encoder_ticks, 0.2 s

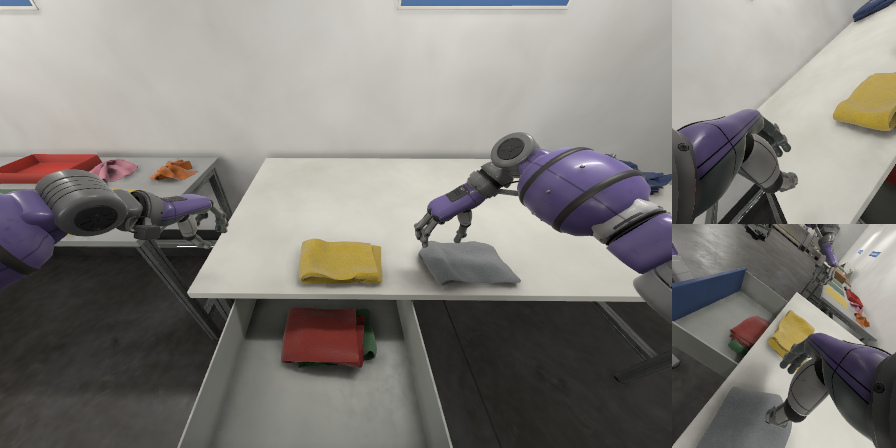R joints 99 44 -62 64 103 -87 -74, 571 -253 912, -1 -8 -100, 0 100 -8, 63, tips 15 7 125, 24 86 126, 6 86 125, -10 40 66. L joints 97 74 -74 111 66 -44 24, 552 279 943, 16 -6 -99, -93 34 -17, 32, tips 15 -23 124, 23 -70 126, 6 -71 125, -10 -40 66. Torso joints 401. Base. Head 0 40. Camera 181 0 1290, 76 0 -65, 0 -100 0
3173,2551,1343,2776,3216,1054,1209,63,15,7,125,24,86,126,6,86,125,-10,40,66,3156,2890,1211,3310,2799,1548,2317,32,15,-23,124,23,-70,126,6,-71,125,-10,-40,66,401,0,0,2048,2049,2505

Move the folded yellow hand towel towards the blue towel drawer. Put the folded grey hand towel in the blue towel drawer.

3155,2560,1331,2805,3189,1069,1213,62,16,10,125,24,84,126,6,83,125,-10,40,65,3156,2890,1210,3309,2799,1548,2317,32,15,-23,124,23,-70,126,6,-71,125,-10,-40,65,401,0,0,2048,2049,2505
